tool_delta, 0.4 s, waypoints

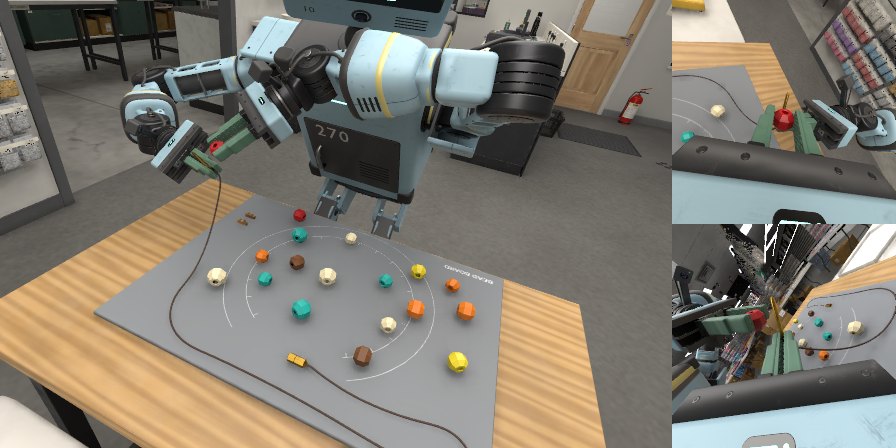R -190 316 604, 75 -1 -66, -50 64 -58, 4. L -172 267 594, -76 60 -27, -49 -25 84, 26. Base. Camera 475, 6 56 83, 99 -11 0

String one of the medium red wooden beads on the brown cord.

R500500500500500500496 L510499501500500500475 B500500500
